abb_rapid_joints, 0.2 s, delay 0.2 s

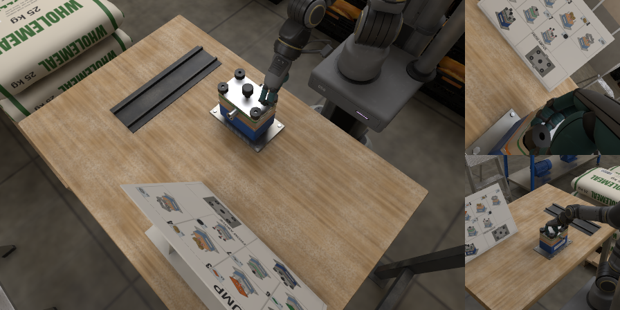R joints -27 -16 -40 127 3 30 -21, 427 -62 980, 0 0 -100, 100 7 0, 18, tips 4 23 103, 21 53 105, 4 56 105. Torso joints 487. Base. Camera 825 200 1603, -30 -32 -90, -70 72 -2
MoveAbsJ [-26.9,-15.6,-39.8,127.0,3.2,30.2,-21.4], vmax, fine, tool0;
g_MoveTo 18.5;
Set_thumb [4.4,23.3,103.1];
Set_index [20.9,53.1,104.6];
Set_middle [4.0,55.7,104.9];
Set_torso [486.6];
Set_base [0.0,0.0,0.0];

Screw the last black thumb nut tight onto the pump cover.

MoveAbsJ [-12.1,-15.0,-21.2,128.9,-13.6,28.8,12.1], vmax, fine, tool0;
g_MoveTo 3.4;
Set_thumb [21.4,54.0,90.0];
Set_index [17.8,39.8,99.6];
Set_middle [4.1,39.3,97.3];
